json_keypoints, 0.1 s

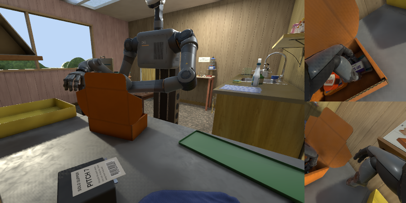R 569 -183 192, 41 29 -87, 71 50 50, 70, tips 17 4 123, 28 90 125, 6 90 124, -16 90 121. L 498 -40 39, 1 -7 -100, -99 -16 0, 40, tips 16 -18 124, 26 -72 125, 6 -78 124, -15 -79 121. Base. Camera 966 524 339, -82 -51 -27, -53 85 1
{"right": {"points": [519.7, -217.2, 296.3, 537.1, -205.1, 169.9, 600.8, -160.4, 215.0], "thumb": [16.6, 3.8, 123.4], "index": [27.5, 90.2, 124.5], "middle": [5.6, 90.2, 124.5], "ring": [-16.5, 90.4, 121.0]}, "left": {"points": [496.9, -31.3, 158.2, 468.7, -44.6, 38.5, 527.8, -34.9, 38.5], "thumb": [15.7, -18.3, 123.8], "index": [25.8, -71.6, 124.6], "middle": [5.6, -78.0, 124.4], "ring": [-15.5, -79.2, 120.7]}, "base": [0.0, 0.0, 0.000]}

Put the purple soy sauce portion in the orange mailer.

{"right": {"points": [520.3, -217.1, 296.0, 537.1, -205.5, 169.1, 602.0, -159.9, 215.0], "thumb": [16.7, 2.7, 123.3], "index": [28.0, 91.0, 124.5], "middle": [5.6, 90.8, 124.3], "ring": [-17.0, 91.2, 121.0]}, "left": {"points": [498.0, -30.2, 156.7, 468.3, -43.5, 37.0, 530.3, -33.3, 37.0], "thumb": [16.3, -17.5, 123.8], "index": [25.8, -74.1, 124.7], "middle": [5.6, -81.5, 124.4], "ring": [-15.5, -82.2, 120.7]}, "base": [0.1, 0.0, 0.000]}
